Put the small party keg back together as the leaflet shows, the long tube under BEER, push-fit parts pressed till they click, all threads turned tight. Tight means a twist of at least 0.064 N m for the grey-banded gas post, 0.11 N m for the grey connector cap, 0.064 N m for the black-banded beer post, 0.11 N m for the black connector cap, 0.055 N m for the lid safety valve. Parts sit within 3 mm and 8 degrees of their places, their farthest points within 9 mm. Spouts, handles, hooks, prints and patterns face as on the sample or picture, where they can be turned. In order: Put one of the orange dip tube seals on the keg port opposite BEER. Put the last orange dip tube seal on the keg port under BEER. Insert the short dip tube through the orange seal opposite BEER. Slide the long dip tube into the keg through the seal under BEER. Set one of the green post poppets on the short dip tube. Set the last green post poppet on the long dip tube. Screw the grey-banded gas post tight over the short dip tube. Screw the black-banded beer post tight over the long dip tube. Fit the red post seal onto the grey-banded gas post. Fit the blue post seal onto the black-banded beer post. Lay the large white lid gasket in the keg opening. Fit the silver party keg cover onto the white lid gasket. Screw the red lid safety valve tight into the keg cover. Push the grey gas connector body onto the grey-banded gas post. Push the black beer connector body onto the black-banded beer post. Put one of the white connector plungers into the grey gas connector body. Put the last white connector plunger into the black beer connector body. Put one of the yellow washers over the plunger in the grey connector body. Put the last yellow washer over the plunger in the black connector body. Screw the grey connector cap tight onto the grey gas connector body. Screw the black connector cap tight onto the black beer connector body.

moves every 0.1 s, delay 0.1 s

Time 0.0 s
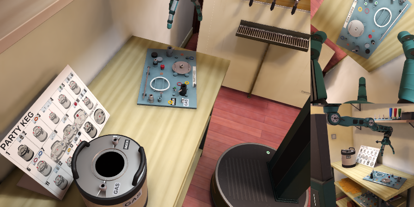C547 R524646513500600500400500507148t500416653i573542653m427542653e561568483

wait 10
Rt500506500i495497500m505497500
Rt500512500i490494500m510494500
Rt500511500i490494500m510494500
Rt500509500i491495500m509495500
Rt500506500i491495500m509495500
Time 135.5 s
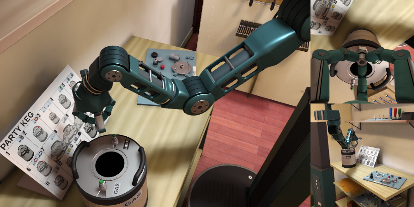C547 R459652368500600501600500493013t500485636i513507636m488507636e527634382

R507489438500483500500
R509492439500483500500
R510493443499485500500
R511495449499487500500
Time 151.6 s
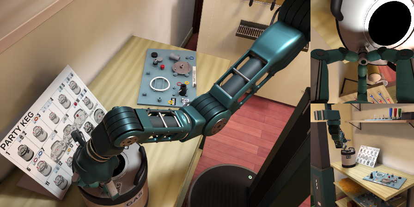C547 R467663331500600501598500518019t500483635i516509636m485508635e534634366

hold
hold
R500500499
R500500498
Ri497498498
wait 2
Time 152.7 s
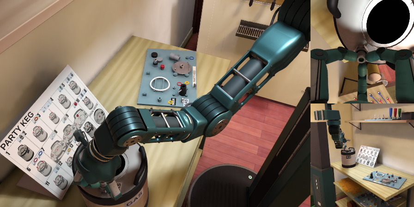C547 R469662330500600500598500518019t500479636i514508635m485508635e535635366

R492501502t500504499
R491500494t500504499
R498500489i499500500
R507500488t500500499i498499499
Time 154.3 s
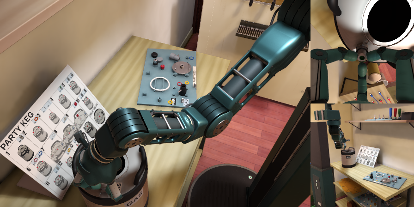C547 R469662330499600500598501518020t500479636i514508635m485508635e536635366

R491501504t500505498
R490500496
R497500490t500504499i498499499
R506501488t500501500
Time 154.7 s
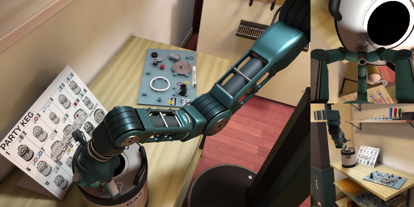C547 R467663331500600501598499518017t500484634i515509635m485508635e534633365

R511501494t500499501
R511501502
R504501508i494497497
R496502510
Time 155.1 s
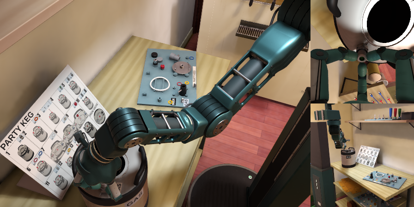C547 R469663330500600500598500518019t500480636i514508635m485508635e536635366

R491501504t500504498
R490501496t500504498i498499498
R497500490
R506500488t500501500
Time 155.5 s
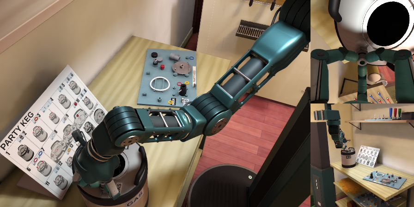C547 R467663330500600501598499518017t500484634i515509635m485508635e534633365

R512501494t500499500
R512501502
R504501509
R495501510t500503499i496498498
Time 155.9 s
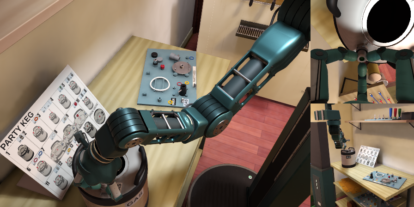C547 R469663330500600500598500518019t500479636i514508634m485508635e536635366

R490501504t500504499
R490500495t500504499i499499499
R498500489
R506500487t500501500i498499499
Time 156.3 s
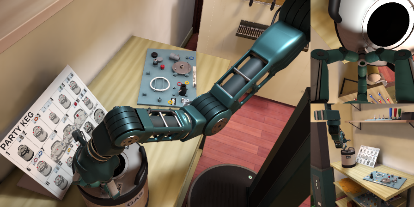C547 R467663331500600501598499518017t500484635i515509635m485509635e534633365

R511501494t500499500
R511501503
R503501509
R495502510i496498498
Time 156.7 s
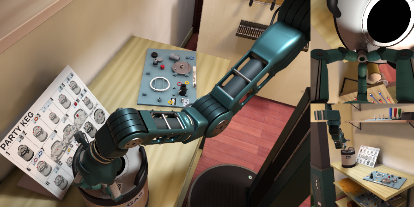C547 R469663330500600500598500518019t500480636i514508635m485508635e536635366

R490501504t500504499
R490500497t500503499i498499499
R497500494i499500500
R504500496t500499500
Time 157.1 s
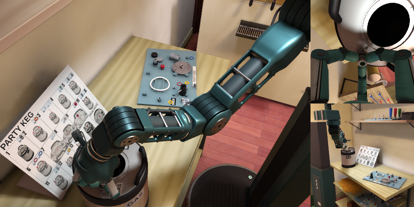C547 R467663331501600501598499518017t500484635i513508634m485509636e534633366

R506501498
Ri499500499
hold
Rt500501500
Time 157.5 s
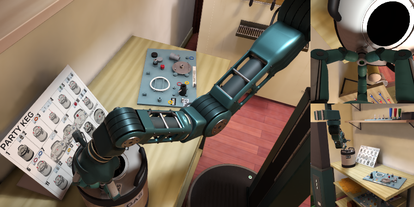C547 R468663330500600501598500517017t500482635i513508634m485508635e535634366

R503500498i500500501
R506500497
R510500497i501500500
R505501502t500503499
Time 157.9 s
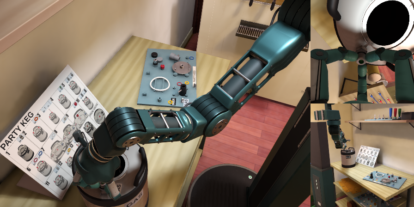C547 R468663330500600500598500517018t500481636i514508635m485508635e535635366

R498501505
R492501501t500505498i501500500
R492501493
R499500488
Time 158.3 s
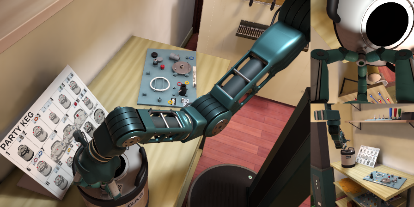C547 R467663330500600501598499518017t500484635i515509635m485509635e534633365

R508500488t500499500i499499500
R513501495t500498501i496498499
R512501504
R502501511i495497498
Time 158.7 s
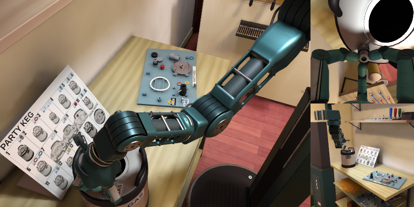C547 R470663328500600500598500517020t500482636i517510636m485508635e536635365

R494502513
R489501507t500503498i499499499
R490500497t500503498
R498500488t500502499
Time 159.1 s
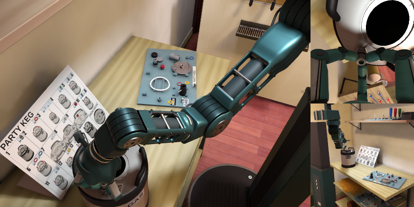C547 R467663330500600501598499518018t500483635i514508635m485509636e534633365

R507500487t500500501
R513501494t500499501
R512501504
R502501510i495497497
